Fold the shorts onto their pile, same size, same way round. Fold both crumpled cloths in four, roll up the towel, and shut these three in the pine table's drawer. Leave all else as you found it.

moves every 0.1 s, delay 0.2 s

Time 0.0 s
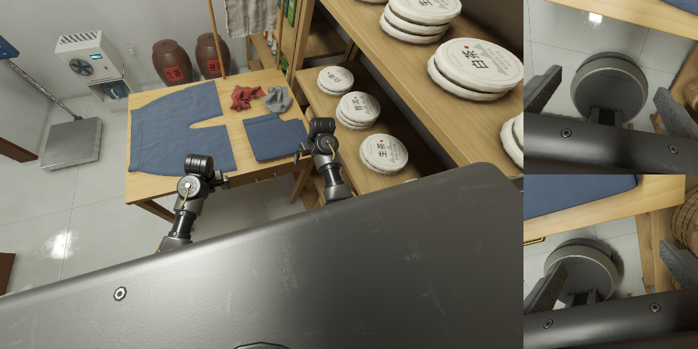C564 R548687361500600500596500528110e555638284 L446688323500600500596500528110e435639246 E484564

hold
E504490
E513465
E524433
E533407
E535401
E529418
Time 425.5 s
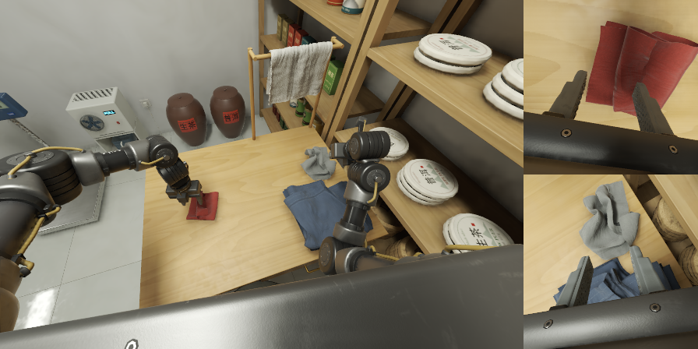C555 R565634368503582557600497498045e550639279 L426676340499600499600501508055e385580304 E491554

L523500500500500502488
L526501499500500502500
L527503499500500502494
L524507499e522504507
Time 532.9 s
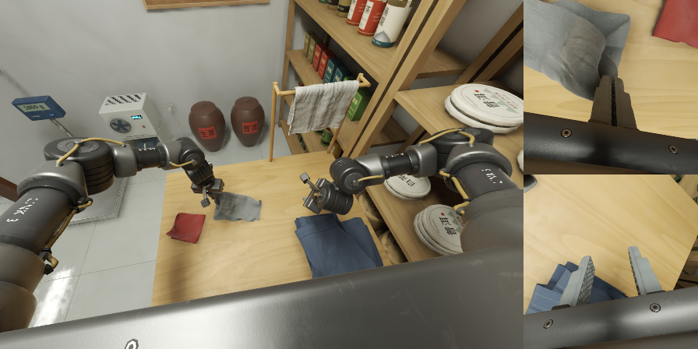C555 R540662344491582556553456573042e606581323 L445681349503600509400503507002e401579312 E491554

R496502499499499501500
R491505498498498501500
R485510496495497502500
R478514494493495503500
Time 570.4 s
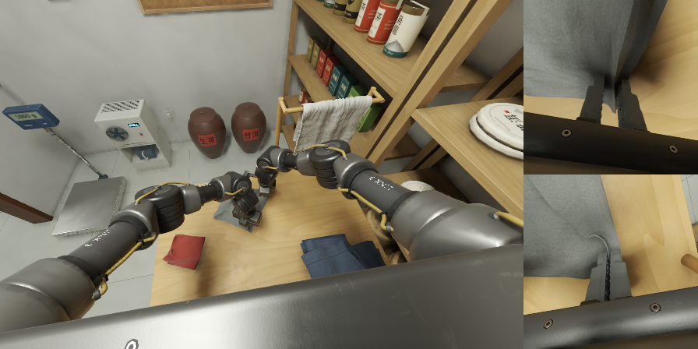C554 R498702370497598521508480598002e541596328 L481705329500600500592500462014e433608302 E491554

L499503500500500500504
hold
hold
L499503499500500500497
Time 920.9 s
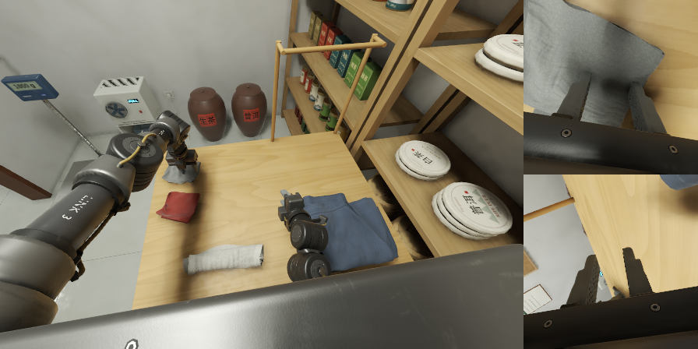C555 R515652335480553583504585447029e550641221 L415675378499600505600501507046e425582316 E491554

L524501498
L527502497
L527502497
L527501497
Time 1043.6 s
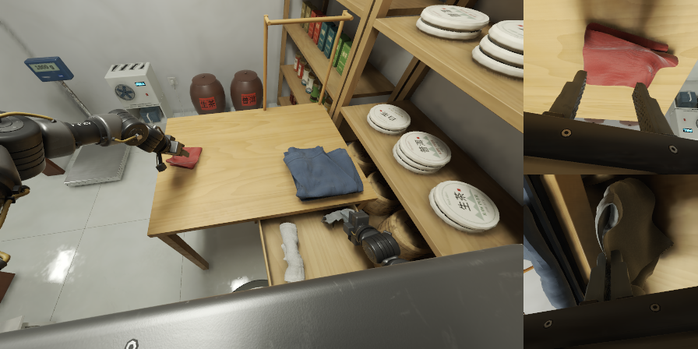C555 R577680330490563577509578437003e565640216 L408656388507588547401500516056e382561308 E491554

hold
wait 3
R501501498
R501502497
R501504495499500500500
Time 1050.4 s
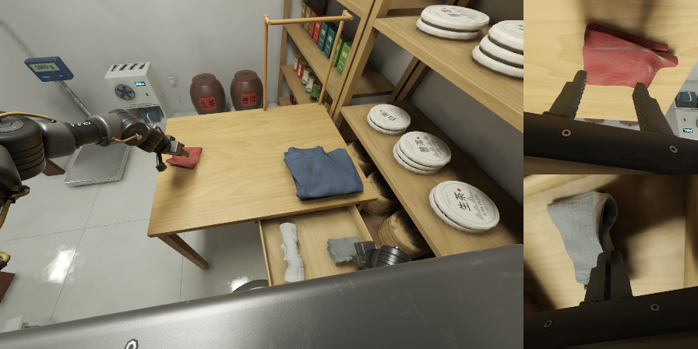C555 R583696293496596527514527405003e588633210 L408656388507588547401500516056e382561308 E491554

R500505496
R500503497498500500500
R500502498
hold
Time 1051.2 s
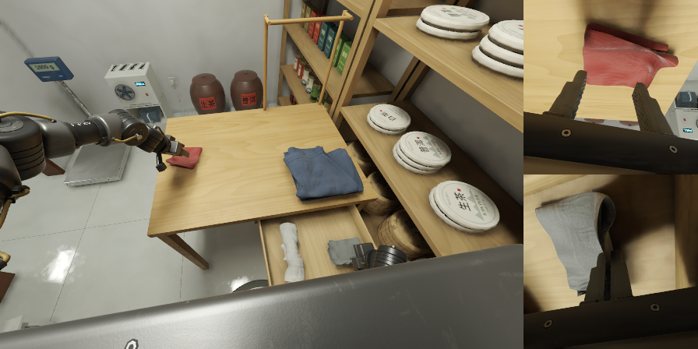C555 R583698291497597523514523404003e589633211 L408656388507588547401500516056e382561308 E491554

R500500498
R500500498499500499532
R500500497499500499500
R500499497499500500522
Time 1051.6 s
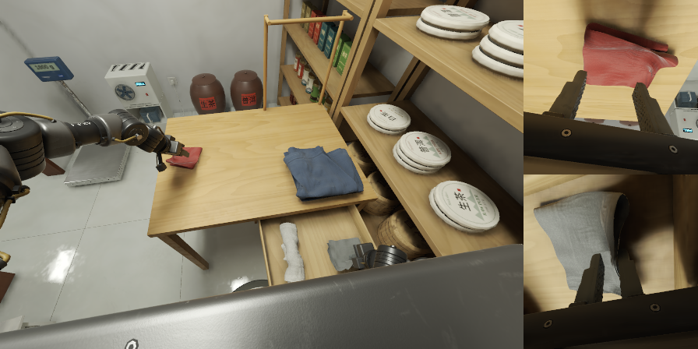C555 R583698290497598522514522403032e589633211 L408656388507588547401500516056e382561308 E491554

R500498498499500500500
R501497498499500500509e509498502
Re510497501
R501498499
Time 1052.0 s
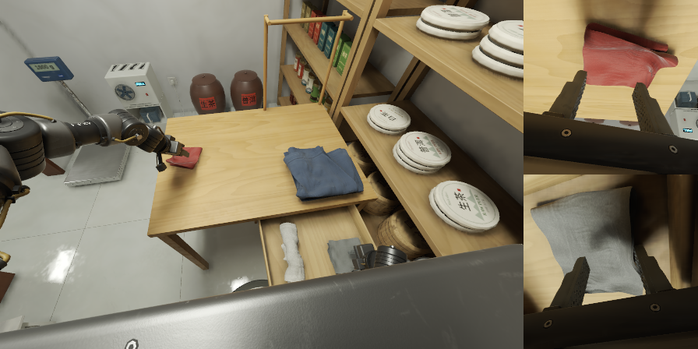C555 R583697289497598521514521403061e590633212 L408656388507588547401500516056e382561308 E491554

hold
hold
hold
R500495499501500500500e505497497
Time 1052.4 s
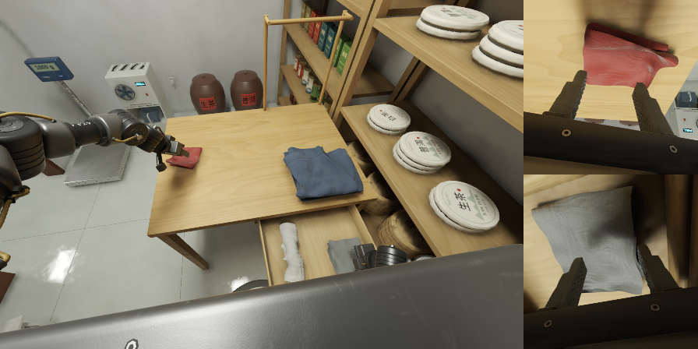C555 R583697289497598520514520403062e593632212 L408656388507588547401500516056e382561308 E491554

R500490498503499500500e511493493
R500483497505499501500e517488489
R499479497506500502500e514487485
R498473498509500502500
R495470500512500502503
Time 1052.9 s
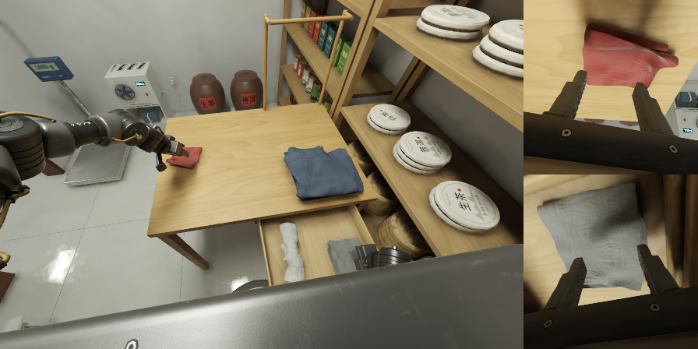C555 R583693288497597523515523404062e596630210 L408656388507588547401500516056e382560307 E491554

R490469502515500502500
R485469504517500503504
R480473505518500503500
R477478505518500502500
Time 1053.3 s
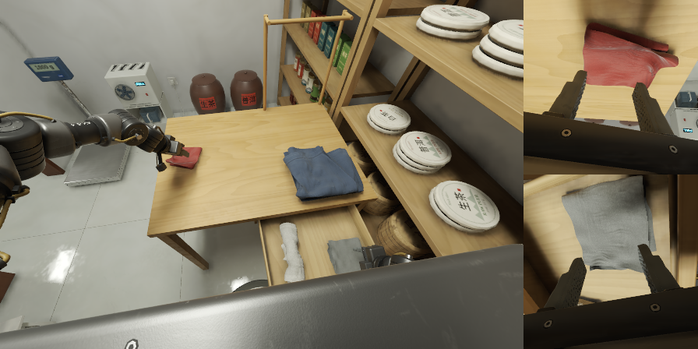C555 R580681288494592539514540409066e589625196 L408656388507588547401500516056e382560308 E491554

R475484505516500502500
R475488505513500501500
R483493504508500501500e468494490
Re501492490
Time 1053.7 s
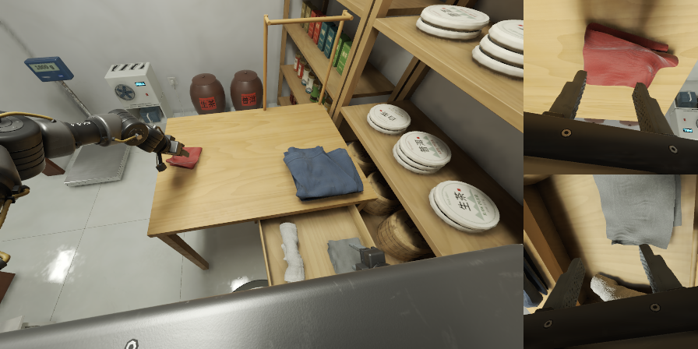C555 R573674290491582556513557419066e570624188 L408656388507588547401500516056e382560308 E491554

Re527489490
R500500500500500500503e531489491
R490498501503500500500e504492492
R478495504506500501500
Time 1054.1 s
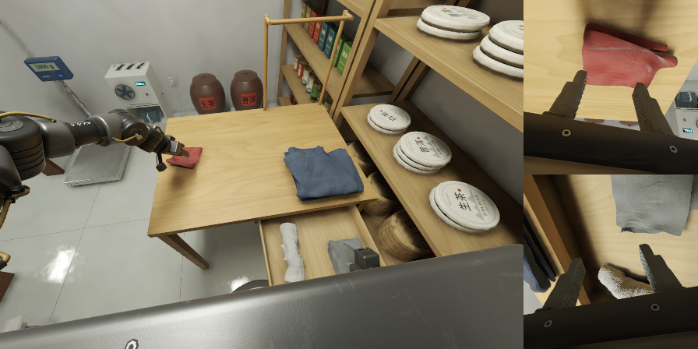C555 R569672291490578562512563423066e566621184 L408656388508588547401500516056e382560308 E491554

R478495504507500501500e472496493
R488496503e499494494
R497500500501500500500e525492495
Re534493497
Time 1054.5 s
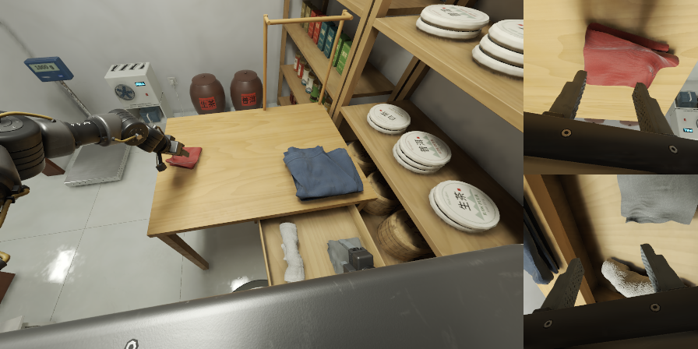C555 R563671292490574566512567427069e562619181 L408656388508588547401500516056e382560308 E491554

R493499501502500501500e513495497
R478496505506500501500e477499496
R466495507509500501500e453500496
R465495508509500501500
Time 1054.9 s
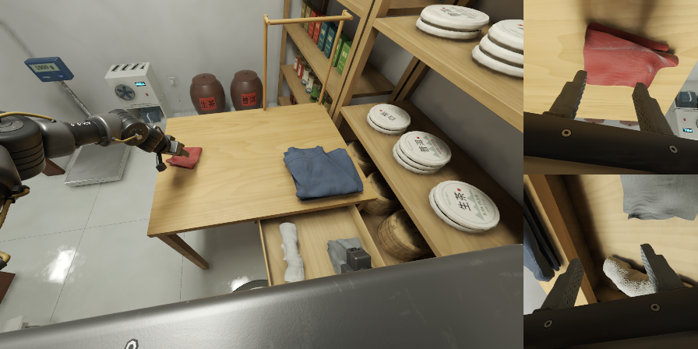C555 R561671292489573567511568428069e570616180 L407656388507588547401500516056e381560308 E491554

R473497507507500501500
R482499505504500501500e478498500
R490500503503500501500e490498500
R495499501e497499499
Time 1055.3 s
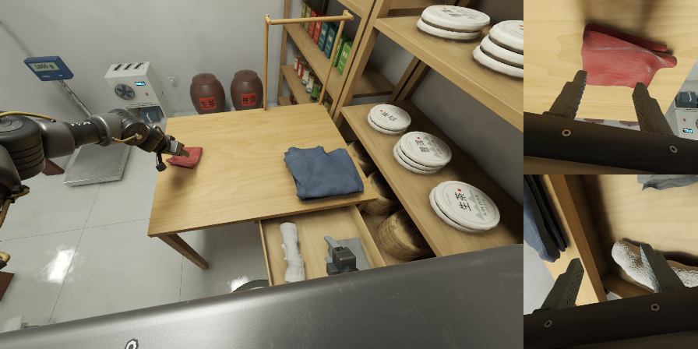C555 R551669295488566574511575435069e556616179 L408656388508588547401500516056e383560308 E491554

Re500500499
hold
hold
L500501502
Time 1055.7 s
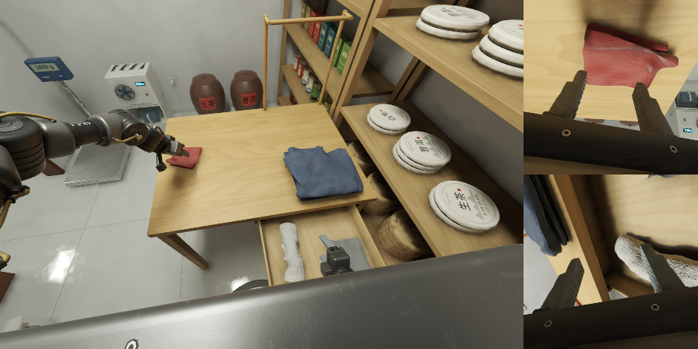C555 R547669296488564576510577437069e552616178 L408656388507588547401500516056e382560308 E491554

L500504505
L499508508500501500500
L499512511500502499500
L499516514501502499500
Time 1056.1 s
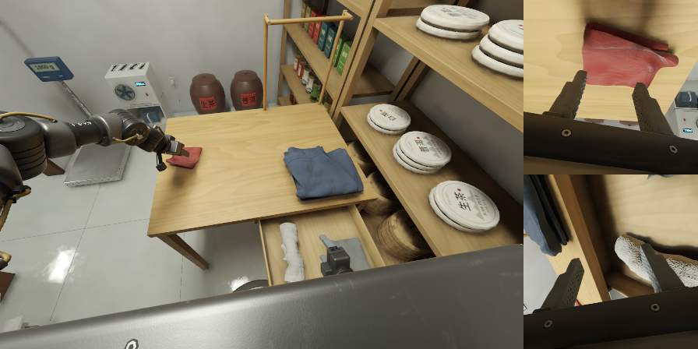C555 R547669296488564576510577437069e552616178 L407656389507588547401500516056e383561308 E491554

L499518516501502500500
L500520516501502500500
L500520515
L501520511
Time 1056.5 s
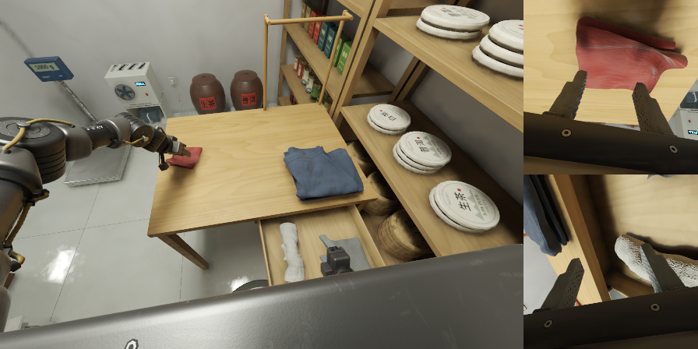C555 R547669296488564576510577437069e553616178 L407662394509588547402501518056e388567310 E491554

L501517509
L501513506
L501509504
L500505502
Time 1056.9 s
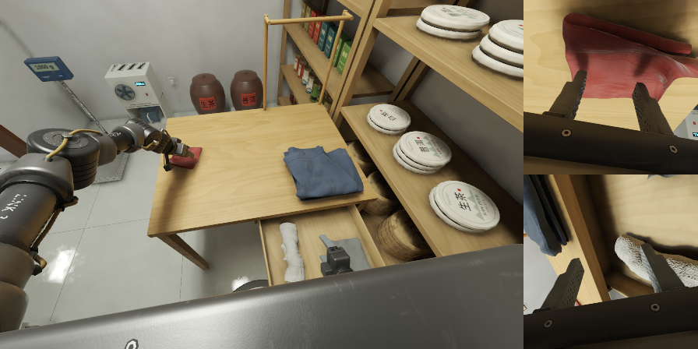C555 R547669296488564576510577437069e552616178 L407670399510588547402501520056e399577312 E491554

hold
hold
hold
hold
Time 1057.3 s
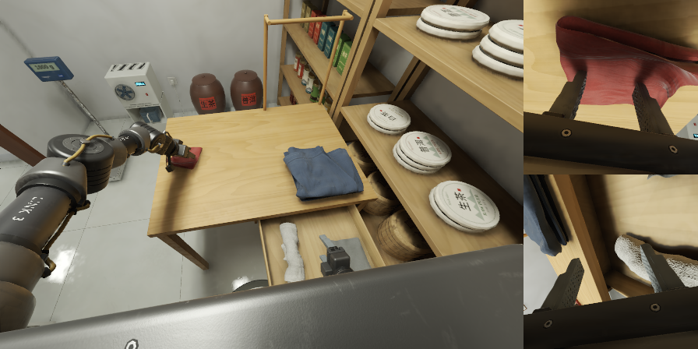C555 R547669296488564576510577437069e552616178 L407672400510588547402501520056e401578312 E491554

L500500500
hold
L500501501
hold
L500500500
hold
L500500500
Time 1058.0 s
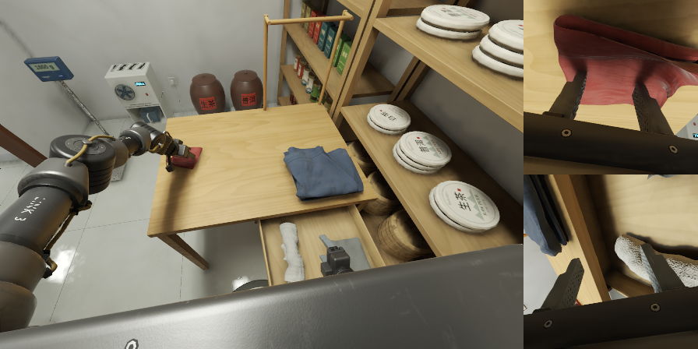C555 R547669296488564576510577437069e552616178 L407672400510588547402501520056e402579312 E491554

hold
hold
L501501500
hold
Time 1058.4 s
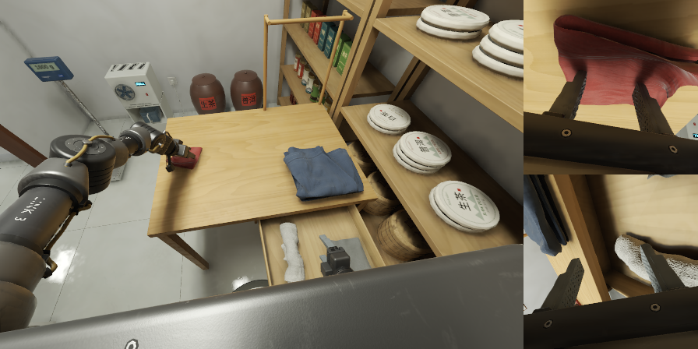C555 R547669296488564576510577437069e552616178 L407672400510588547402501520056e402579312 E491554

L500501500
hold
hold
hold
hold
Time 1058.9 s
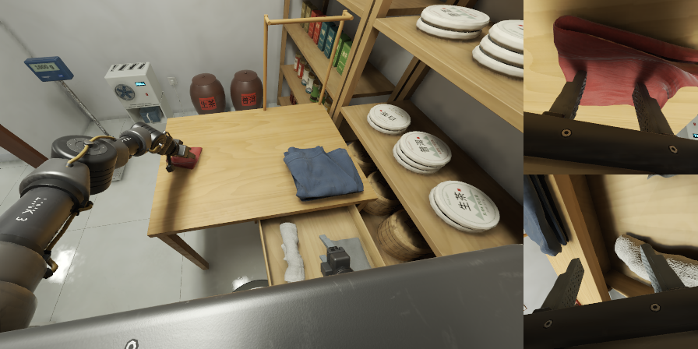C555 R547669296488564576510577437069e552616178 L407672400510588547402500520056e402579312 E491554

hold
L501501501
hold
hold
L500501500
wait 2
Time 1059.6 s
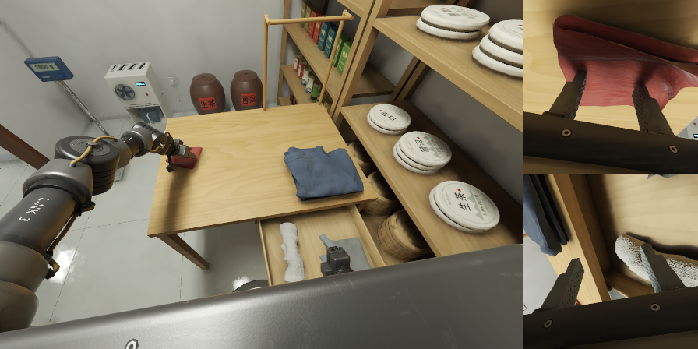C555 R547669296488564576510577437069e552616178 L408673400510588547402500520056e403580312 E491554

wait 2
L500500501
hold
L500501500
hold
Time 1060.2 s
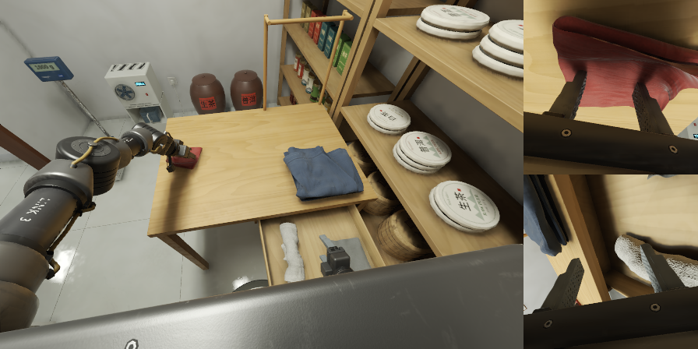C555 R547669296488564576510577437069e552616178 L408673401510588547402501520056e404581313 E491554

hold
hold
L500501501
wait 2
L500500500
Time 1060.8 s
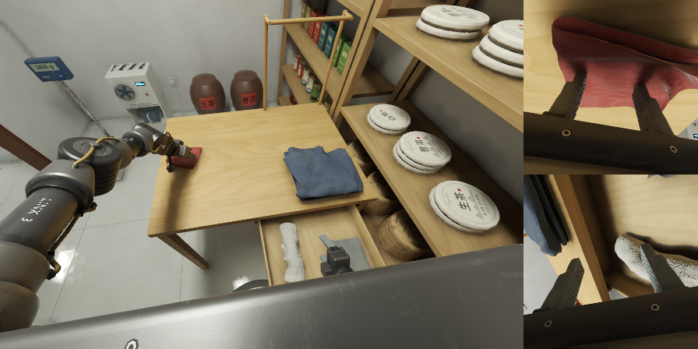C555 R547669296488564576510577437069e552616178 L408673401510588547402500519056e404581313 E491554

hold
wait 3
L501501499
L503501497
L506501494
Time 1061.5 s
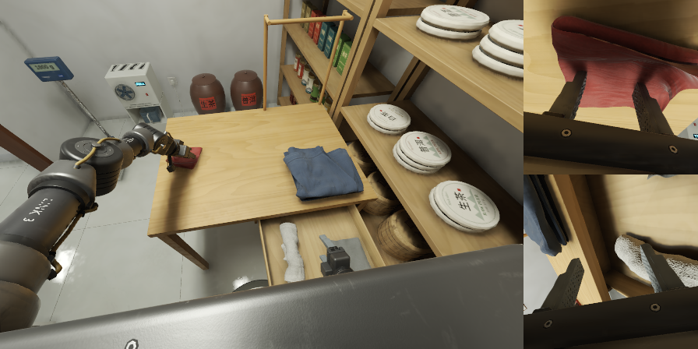C555 R547669296488564576510577437069e552616179 L408673401510588547402500519056e404581313 E491554

L510502492499499500500
L513502489499498500500
L515503487498498500500
L516504486498498500500
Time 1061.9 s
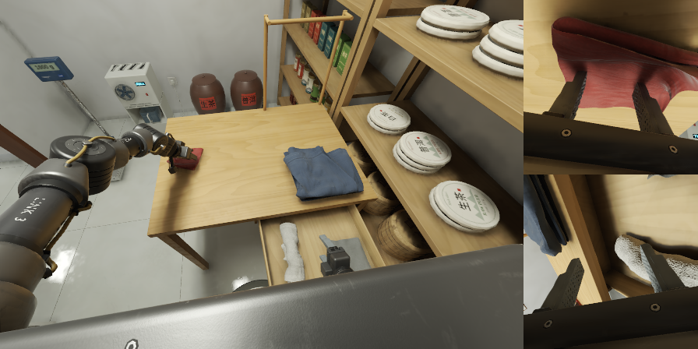C555 R547669296488564576510577437069e553616179 L410673399509588547402500519056e402579312 E491554

L518505486497498500500
L518506485497498500500
L518506484497498500500
L517507483498498500500
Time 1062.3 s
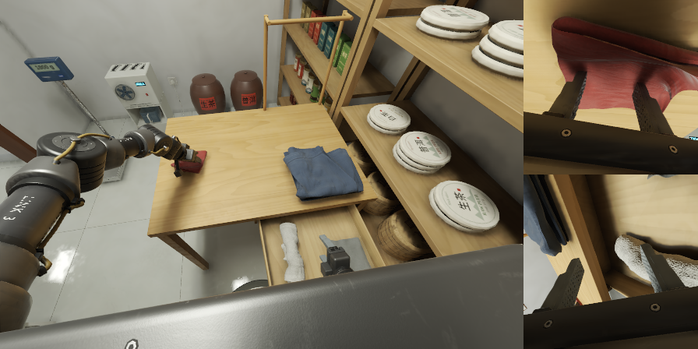C554 R547669296488564576510577437069e552616179 L416674394507589546401500516056e399577312 E491554

L517508484497498499500
L518508484497498499500
L519509483497498500500
L519509483497498500500
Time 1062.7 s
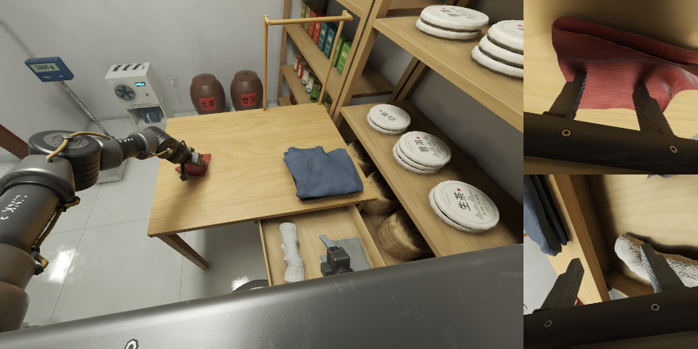C554 R547669296488564576510577437069e552616179 L421674389506589545401500513056e397575312 E491554

L518509483496498500500
L518510483496498499500
L519510482496498499500
L519510482
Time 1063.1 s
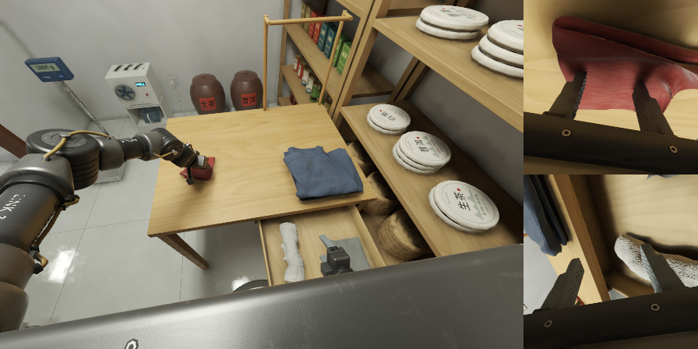C554 R547669296488564576510577437069e552616179 L428674384504590543400499510056e397574313 E491554

L519510482496498500500
L519510482496498500500
L519510482496498500500
L518510483496498499500
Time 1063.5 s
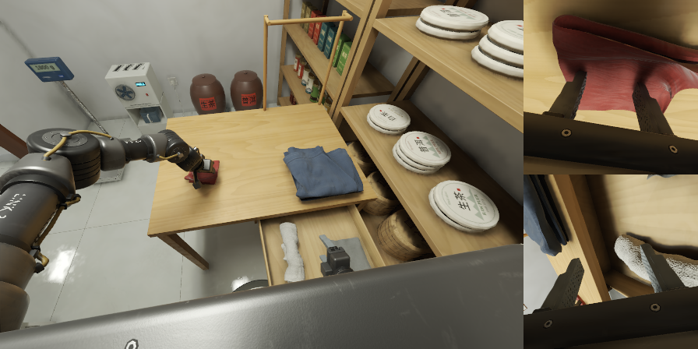C554 R547669296488564576510577437069e552616179 L434674379502591541400500507056e397574313 E491554

L518510483496498499500
L519510483496498499500
L519510482497498500500
L519510482497498500500
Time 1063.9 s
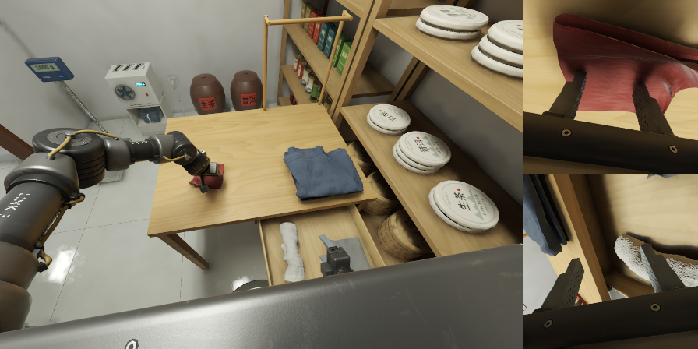C554 R547669296488564576510577437069e552616179 L440674373501592539400500504056e399575314 E491554

L519510482496498500500
L519510483496498499500
L519510483496498499500
L520510483497498499500
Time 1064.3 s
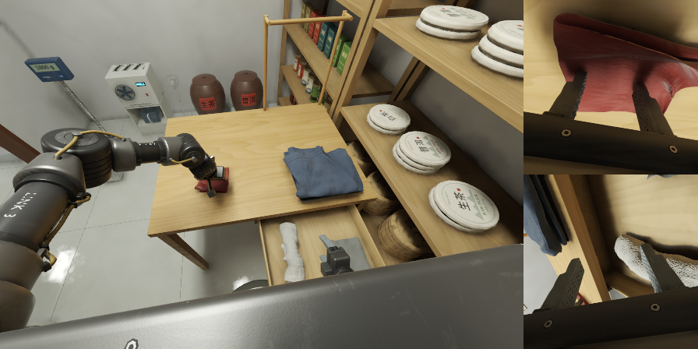C554 R547669296488564576510577437069e552616179 L447674368500593537400499500056e402575314 E491554

L521510483496498499500
L521509483496498499500
L521509484496498499500
L521509484497498499500
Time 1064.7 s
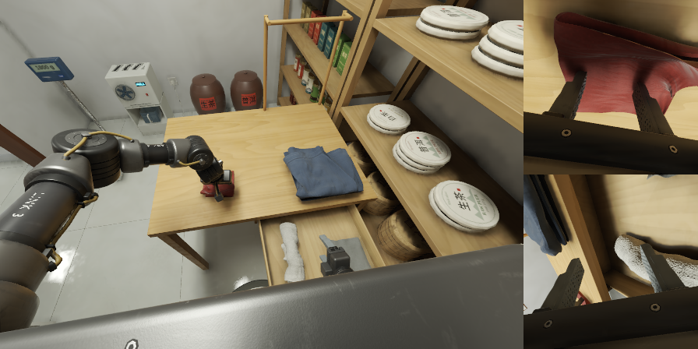C554 R547669296488564576510577437069e552616179 L453674363499594535400500498056e406576315 E491554

L520509484497498499500
L521508484497498499500
L521508484497497499500
L521508484497497499500
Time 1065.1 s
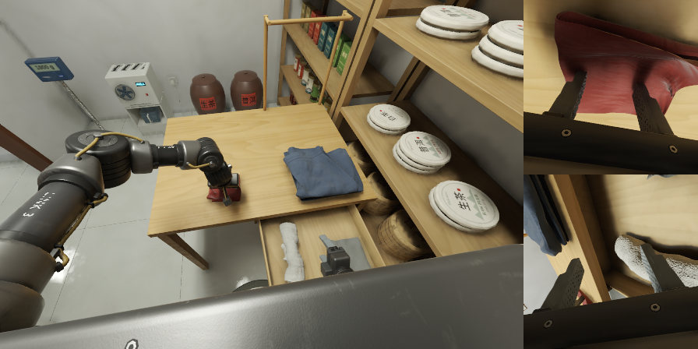C554 R547669296488564576510577437069e552616179 L460674357498594533400500495056e411578316 E491554

L520508484497497499500
L520508484496498499500
L520508484496498499500
L519507484497498499500
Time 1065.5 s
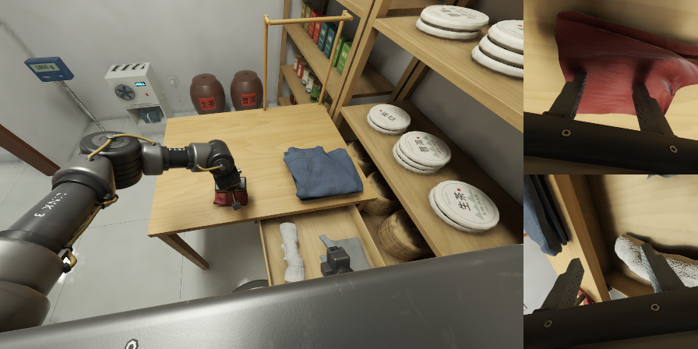C554 R547669296488564576510577437069e552616179 L468674352497595531400500491056e418580316 E491554

L519507484497497499500
L518507483
L518507482497497499500
L516507481
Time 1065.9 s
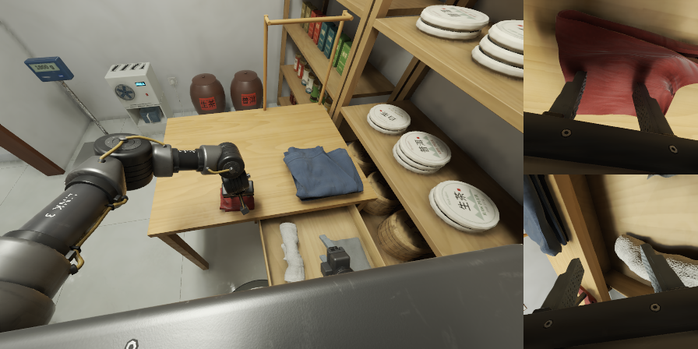C554 R547669296488564576510577437069e552616179 L474674347496596529401500488056e422581316 E491554

L516507481497498499500
L515507481497498499500
L514507480
L513507481498499499500
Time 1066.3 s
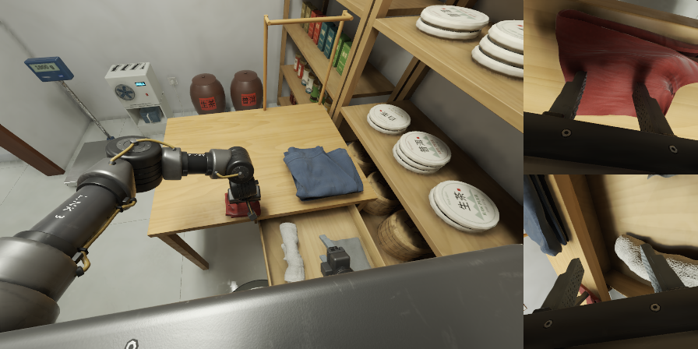C554 R547669296488564576510577437069e552616179 L480674340496596526401500485056e428583316 E491554

L510507482498499499500
L508507486
L506506489
L504506493
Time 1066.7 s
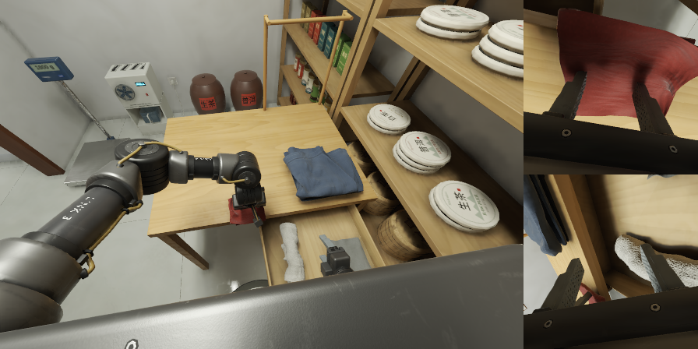C554 R547669296488564576510577437069e552616179 L484674335496597525401500484056e430584316 E491554

hold
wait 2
L501505498
R499501501 L501503498
R496501501e499500500 L500499497e500495502
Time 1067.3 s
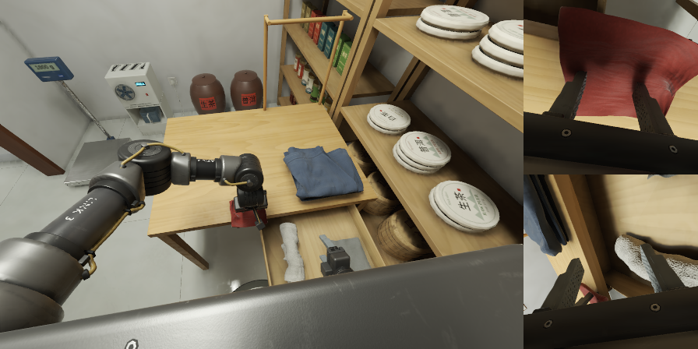C554 R547669296488564576510577437069e552616179 L485674333496597525401500484056e432584315 E491554

R491501502501501500500e499500500 L500492498499499499500e501487505
R486501502e498500500 L499483498498499499500e502478508
R485502502502501500500e501501501 L499480498e502476508
R490501501e514502502 L499487498
